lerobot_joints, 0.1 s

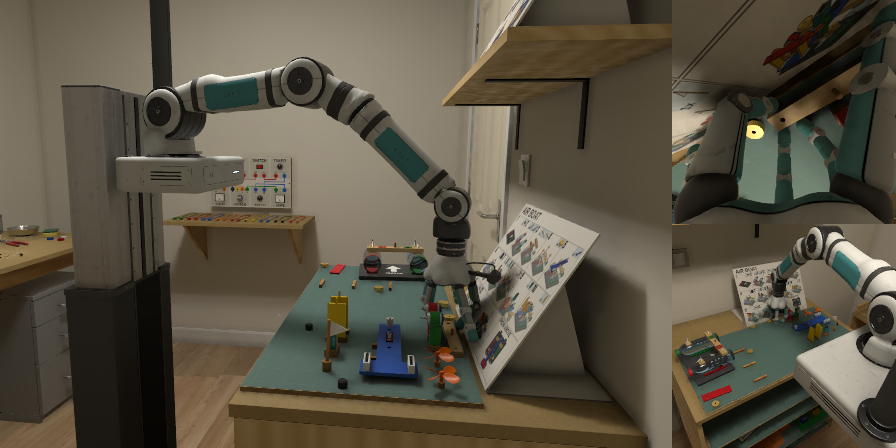R joints 12 74 59 0 46 168, 718 -138 884, 0 0 -100, -100 -1 0, 33, tips 0 -25 146, 112 -36 130, 14 20 147, -14 20 147, -113 -37 129. Torso joints 861. Base. Camera 601 -1149 1245, -12 98 -15, 99 12 1
{"j1.pos": 11.9, "j2.pos": 74.2, "j3.pos": 59.3, "j4.pos": 0.0, "j5.pos": 46.4, "j6.pos": 167.6, "grip.pos": 21, "thumb_x.pos": 0.0, "thumb_y.pos": -24.9, "thumb_z.pos": 146.4, "index_x.pos": 111.7, "index_y.pos": -35.9, "index_z.pos": 130.4, "middle_x.pos": 14.4, "middle_y.pos": 20.2, "middle_z.pos": 146.6, "ring_x.pos": -14.0, "ring_y.pos": 19.8, "ring_z.pos": 146.6, "little_x.pos": -112.8, "little_y.pos": -36.7, "little_z.pos": 128.8, "t1.pos": 860.7, "forward.pos": 0.0, "left.pos": 0.0, "turn_left.pos": 0.0}

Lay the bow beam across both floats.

{"j1.pos": 11.9, "j2.pos": 74.2, "j3.pos": 59.4, "j4.pos": 0.0, "j5.pos": 46.3, "j6.pos": 167.6, "grip.pos": 19, "thumb_x.pos": 0.0, "thumb_y.pos": -21.9, "thumb_z.pos": 146.5, "index_x.pos": 113.0, "index_y.pos": -36.8, "index_z.pos": 129.1, "middle_x.pos": 12.4, "middle_y.pos": 17.2, "middle_z.pos": 146.6, "ring_x.pos": -11.9, "ring_y.pos": 16.9, "ring_z.pos": 146.5, "little_x.pos": -113.6, "little_y.pos": -37.1, "little_z.pos": 128.7, "t1.pos": 860.7, "forward.pos": -0.1, "left.pos": -0.1, "turn_left.pos": 0.0}
